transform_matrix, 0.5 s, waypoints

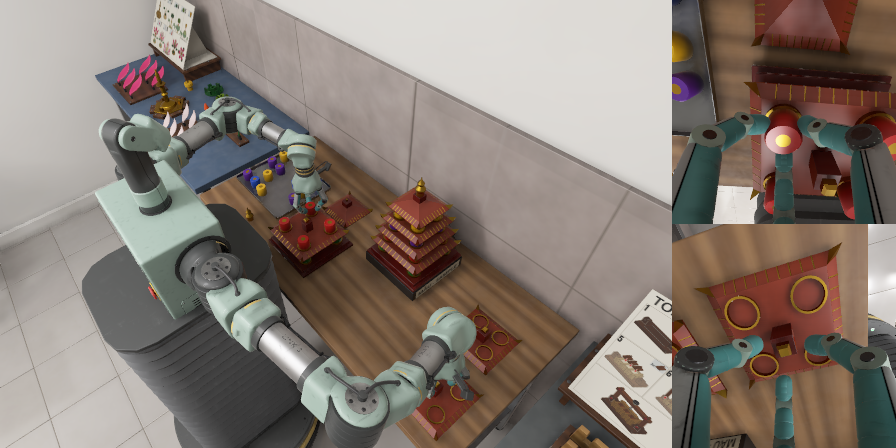R 353 -559 77, -1 0 -100, -70 72 1, 46, tips 0 -31 146, 27 15 146, -26 15 146. L 464 99 104, 0 0 -100, 56 -83 0, 30, tips 0 23 146, 21 -12 146, -19 -11 146. Base. Camera -65 -787 1118, 39 56 -73, 78 -63 -6
right matrix: -0.715 -0.699 -0.007 0.353 -0.699 0.715 0.003 -0.559 0.003 0.007 -1.000 0.077; gripper: 0.046; thumb: 0.000 -0.031 0.146; index: 0.027 0.015 0.146; middle: -0.026 0.015 0.146
left matrix: 0.828 0.560 0.002 0.464 0.560 -0.828 0.003 0.099 0.004 -0.001 -1.000 0.104; gripper: 0.030; thumb: 0.000 0.023 0.146; index: 0.021 -0.012 0.146; middle: -0.019 -0.011 0.146
base: 0.000 0.000 0.000

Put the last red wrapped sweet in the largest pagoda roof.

right matrix: -0.717 -0.697 -0.005 0.352 -0.697 0.717 0.002 -0.559 0.002 0.005 -1.000 0.039; gripper: 0.030; thumb: 0.000 -0.020 0.146; index: 0.017 0.010 0.146; middle: -0.016 0.009 0.146
left matrix: 0.828 0.561 0.003 0.462 0.561 -0.828 0.003 0.119 0.004 -0.001 -1.000 0.133; gripper: 0.038; thumb: 0.000 0.027 0.146; index: 0.023 -0.014 0.146; middle: -0.023 -0.013 0.146
